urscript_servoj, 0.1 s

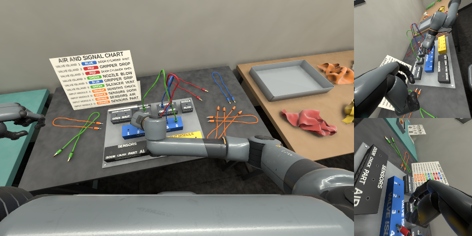R joints 37 18 -78 101 -2 -58 26, 458 156 131, 42 -9 -90, 40 91 10, 25, tips 17 26 123, 25 67 124, 6 67 125, -14 68 121. L joints 96 145 -110 127 124 -55 -54, 333 473 308, 0 1 -100, -76 65 1, 10, tips 17 -28 108, 26 -65 110, 6 -44 74, -13 -40 67. Torso joints 774. Base. Head 0 57. Camera 120 -1 715, 54 0 -84, 0 -100 0
servoj([0.6522, 0.3159, -1.3609, 1.7628, -0.0273, -1.0140, 0.4570]) # right
rq_move(190) # right
set_thumb([0.017, 0.026, 0.123]) # right
set_index([0.025, 0.067, 0.124]) # right
set_middle([0.006, 0.067, 0.125]) # right
set_ring([-0.014, 0.068, 0.121]) # right
servoj([1.6714, 2.5348, -1.9131, 2.2244, 2.1697, -0.9613, -0.9427]) # left
rq_move(229) # left
set_thumb([0.017, -0.028, 0.108]) # left
set_index([0.026, -0.065, 0.110]) # left
set_middle([0.006, -0.044, 0.074]) # left
set_ring([-0.013, -0.040, 0.067]) # left
set_torso([0.774])
set_base([0.000, 0.000, 0.0000])
set_head([-0.0006, 0.9994])

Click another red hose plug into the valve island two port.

servoj([0.5689, 0.3455, -1.2919, 1.8495, -0.0774, -1.1283, 0.5788]) # right
rq_move(188) # right
set_thumb([0.016, 0.025, 0.123]) # right
set_middle([0.006, 0.068, 0.125]) # right
set_ring([-0.015, 0.068, 0.121]) # right
servoj([1.6706, 2.5355, -1.9131, 2.2263, 2.1682, -0.9599, -0.9419]) # left
rq_move(228) # left
set_index([0.025, -0.065, 0.109]) # left
set_ring([-0.013, -0.041, 0.067]) # left
set_base([0.000, 0.000, -0.0002])
